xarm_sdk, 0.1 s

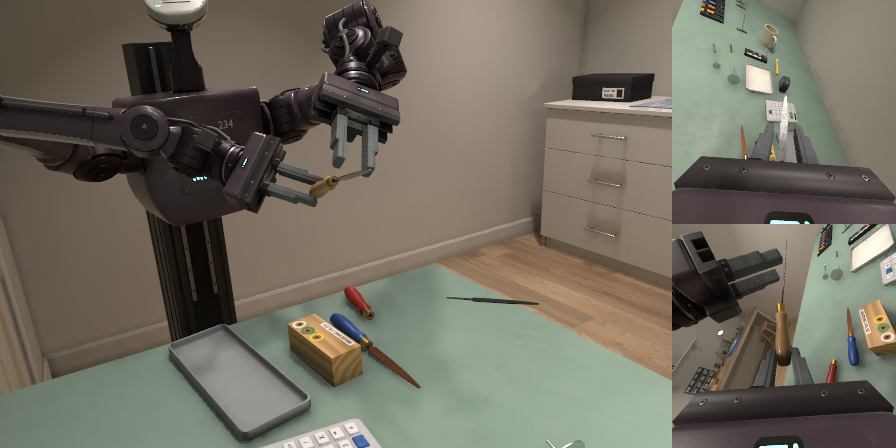R 564 -43 197, 82 51 -28, 18 -68 -71, 21. L 693 -65 261, 60 -57 -56, -39 -82 41, 28. Camera 1190 -463 394, -77 56 -32, 61 79 -7
right.set_servo_cartesian([564.1, -43.1, 196.8, -111.3, -39.9, -44.0])
right.set_gripper_position(160)
left.set_servo_cartesian([692.8, -64.7, 261.1, 143.9, -45.9, 2.1])
left.set_gripper_position(216)

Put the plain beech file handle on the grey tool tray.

right.set_servo_cartesian([563.9, -43.1, 196.9, -111.3, -39.9, -44.0])
right.set_gripper_position(1)
left.set_servo_cartesian([697.9, -69.1, 257.9, 146.9, -45.6, 0.5])
